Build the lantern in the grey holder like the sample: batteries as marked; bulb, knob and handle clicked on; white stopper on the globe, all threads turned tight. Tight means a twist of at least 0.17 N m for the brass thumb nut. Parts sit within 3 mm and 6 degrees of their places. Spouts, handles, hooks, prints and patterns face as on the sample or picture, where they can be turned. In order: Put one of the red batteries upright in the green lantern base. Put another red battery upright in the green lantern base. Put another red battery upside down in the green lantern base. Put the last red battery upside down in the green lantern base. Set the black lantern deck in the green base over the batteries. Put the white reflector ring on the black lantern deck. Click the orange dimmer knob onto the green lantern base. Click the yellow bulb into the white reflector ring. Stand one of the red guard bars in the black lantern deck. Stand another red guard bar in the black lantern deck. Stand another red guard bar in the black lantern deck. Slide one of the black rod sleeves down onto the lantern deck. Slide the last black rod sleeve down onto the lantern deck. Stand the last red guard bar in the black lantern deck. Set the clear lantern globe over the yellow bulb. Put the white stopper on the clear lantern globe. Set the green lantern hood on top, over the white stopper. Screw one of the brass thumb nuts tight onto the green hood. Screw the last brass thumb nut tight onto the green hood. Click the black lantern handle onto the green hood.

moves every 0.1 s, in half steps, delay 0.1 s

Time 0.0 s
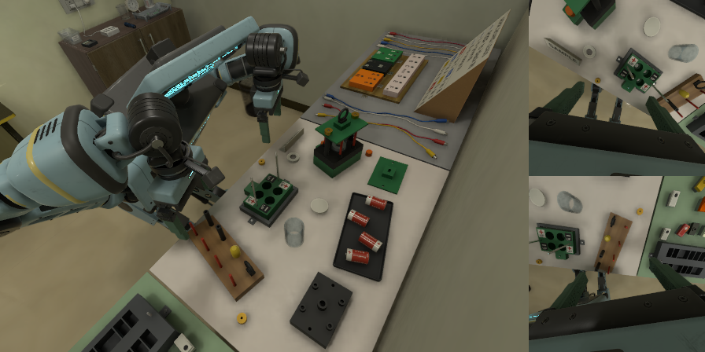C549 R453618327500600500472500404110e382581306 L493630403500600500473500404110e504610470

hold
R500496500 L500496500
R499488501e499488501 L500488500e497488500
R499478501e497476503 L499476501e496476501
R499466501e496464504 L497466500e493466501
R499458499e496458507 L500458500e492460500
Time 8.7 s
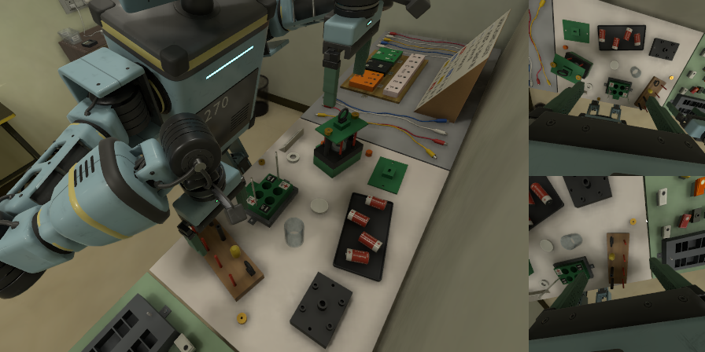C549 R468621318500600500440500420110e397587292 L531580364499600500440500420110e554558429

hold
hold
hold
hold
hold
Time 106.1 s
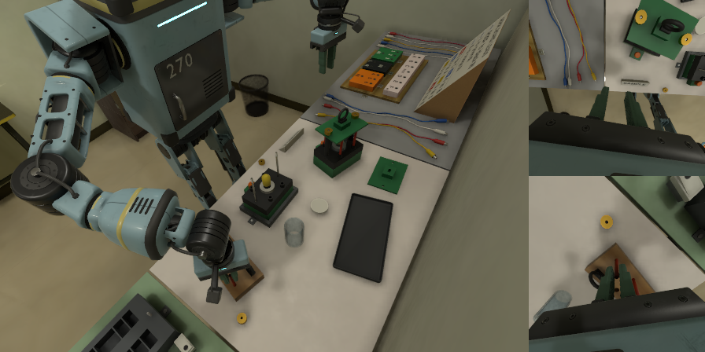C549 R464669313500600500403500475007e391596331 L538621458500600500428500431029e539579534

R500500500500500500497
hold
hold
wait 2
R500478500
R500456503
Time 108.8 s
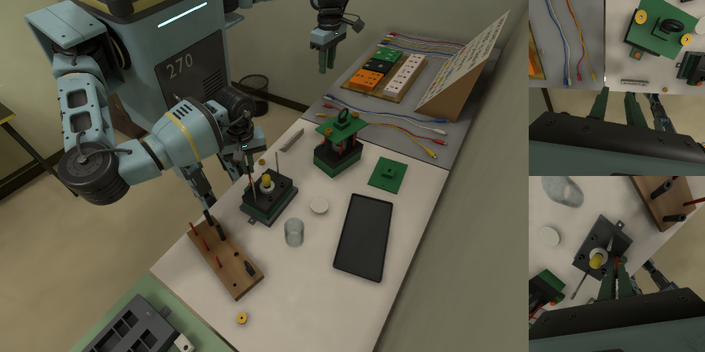C549 R474648380500600500403500475006e411595335 L538621458500600500428500431029e539579534

R500502500
R500510500
R499518499
R500522500
R500520500
R500518500
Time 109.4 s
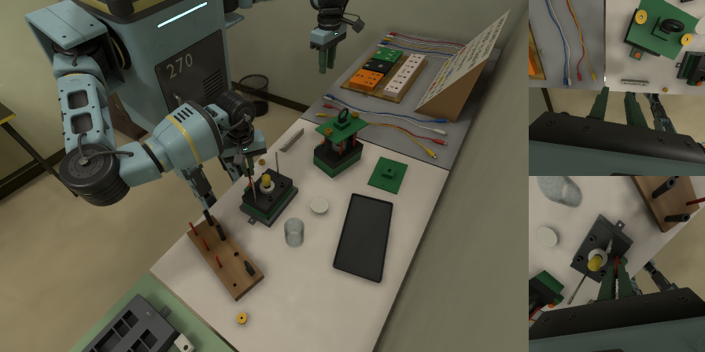C549 R474652380500600500403500475006e410597336 L538621458500600500428500431029e539579534

R500516500
R500510500
hold
hold
R500504500500500500508
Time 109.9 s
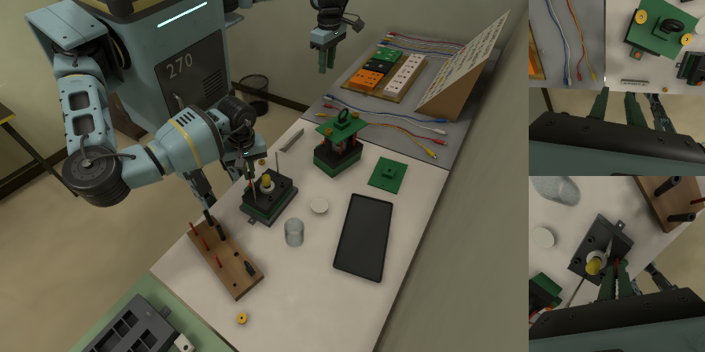C549 R474654380500600500403500475006e410598336 L538621458500600500428500431029e539579534

hold
hold
hold
hold
hold
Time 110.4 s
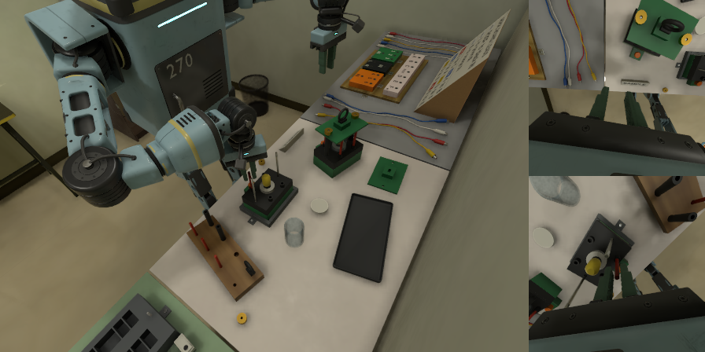C549 R474654380500600500403500475014e410598336 L538621458500600500428500431029e539579534

hold
hold
R500478500
R497458497
R487456482
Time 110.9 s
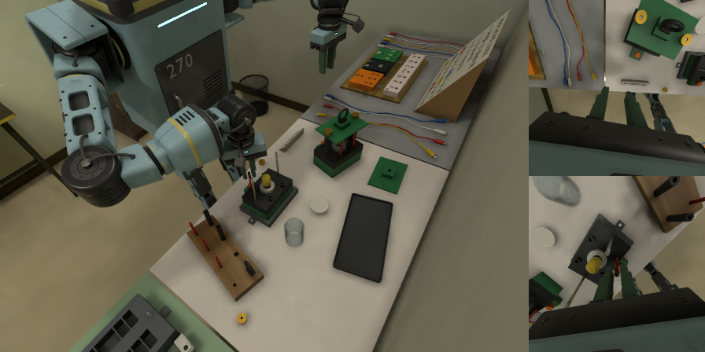C549 R474650380500600499403500475014e410596335 L538621458500600500428500431029e539579534

R474470463500500500503
R456490439e433478476
R440510421e409482475
R433522414e401488481
R433524414500500500503e402490488
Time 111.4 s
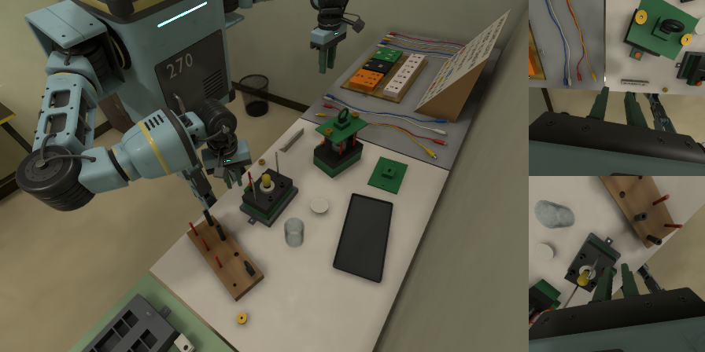C549 R461649363501600500403500475017e391592330 L538621458500600500428500431029e539579534

R436522414e407486495
R436526414
R437532415
R443538424
R462542448
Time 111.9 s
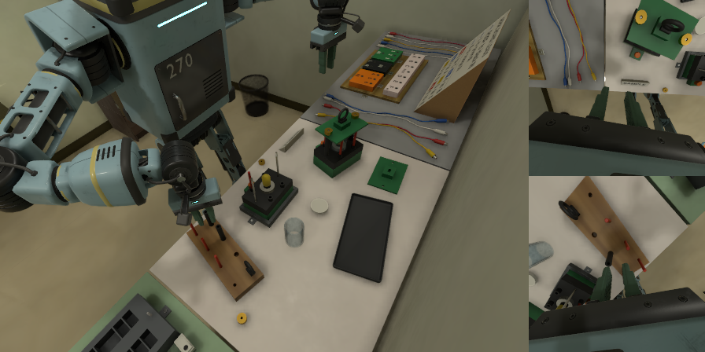C549 R445657341501600500403501475020e369589330 L538621458500600500428500431029e539579534

R480542475
R494526492
R500508500
hold
hold
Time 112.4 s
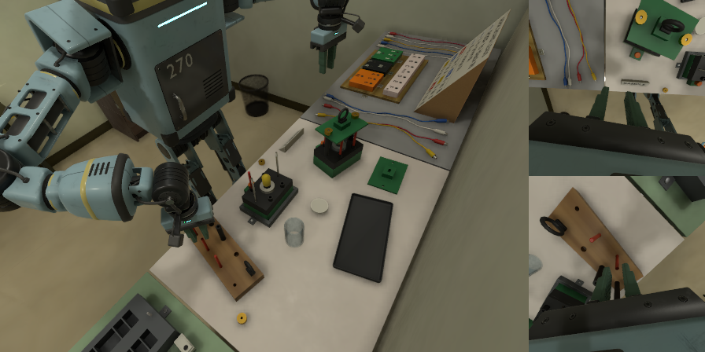C549 R443662337501600500403501475020e367590331 L538621458500600500428500431029e539579534

R500516503500500503500
R499530504
R500536503
R500530500
R500518500
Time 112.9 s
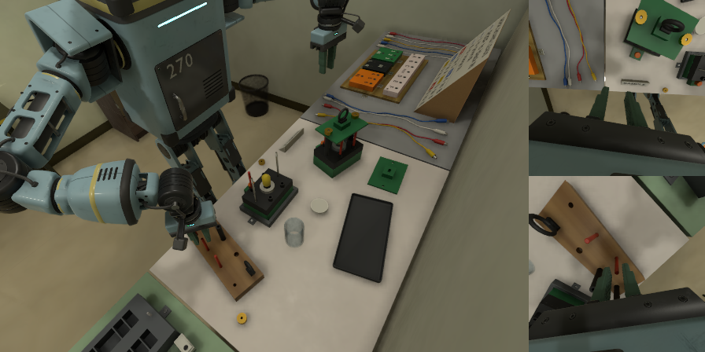C549 R443669338500600500403500475020e369593331 L538621458500600500428500431029e539579534

hold
hold
R500500500500500500494
hold
R500500500500500500494
R500500500500500500495
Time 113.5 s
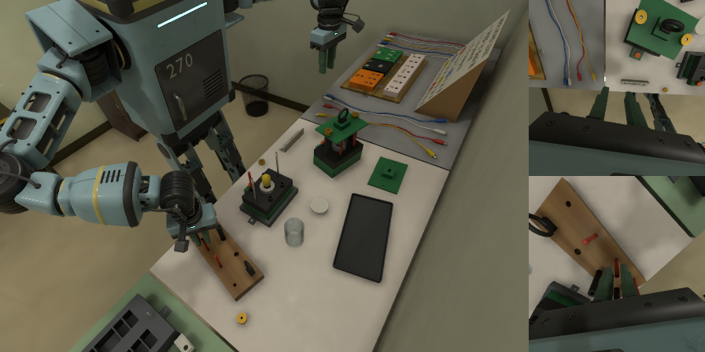C549 R443670338500600500403500475013e369593331 L538621458500600500428500431029e539579534

hold
R500500500500500500497
hold
hold
hold
R500500500500500500497
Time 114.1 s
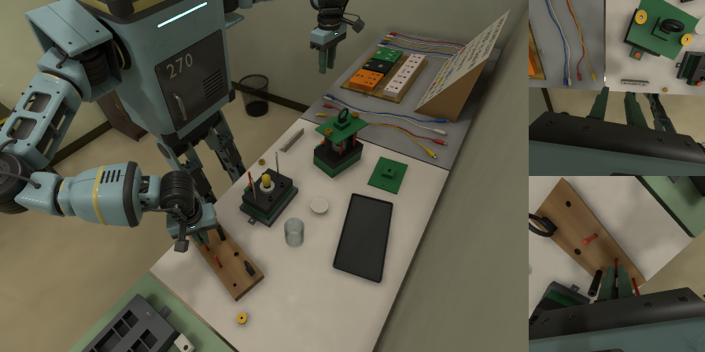C549 R443670338500600500403500475006e369593331 L538621458500600500428500431029e539579534

hold
R500500500500500500504
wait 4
R500478500
R501452501
R503428506e493470496
R503418517e494468494
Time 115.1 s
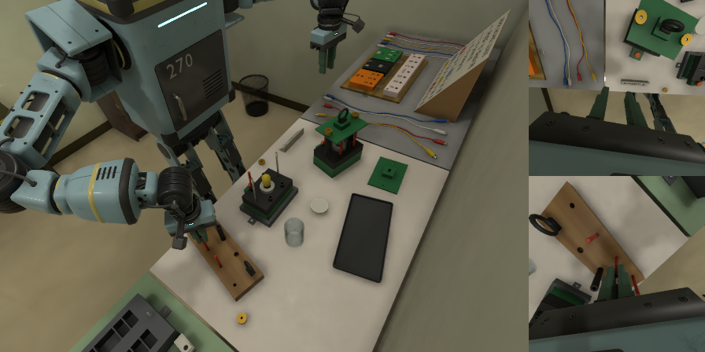C549 R443663338500600500403500475006e367590331 L538621458500600500428500431029e539579534

R507416541e503474494
R512424565
R519444589
R522470606
R531488607
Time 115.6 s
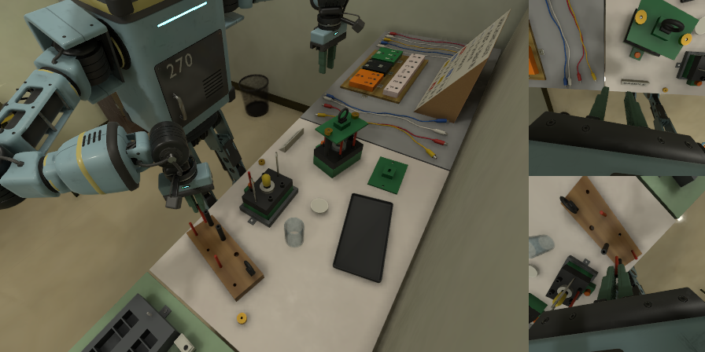C549 R445644355500600500403499475006e374587329 L538621458500600500428500431029e539579534

R546494602e593520500
R563496593501502499500e612520507
R578496583e619518517
R588498573e620516526
R595496563
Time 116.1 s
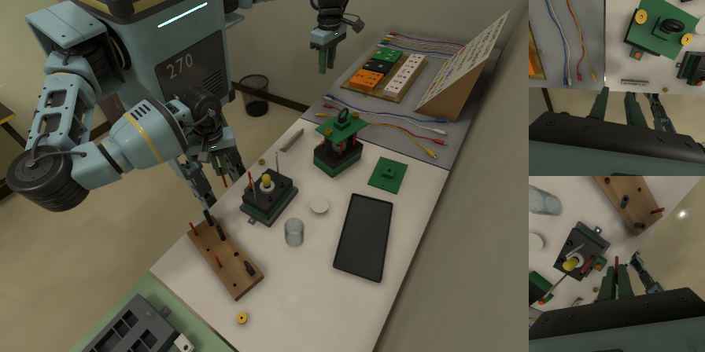C549 R461643379500600499403500476006e404592332 L538621458500600500428500431029e539579534

R596504556
R592508546
R562522531
R533534515
R510528504
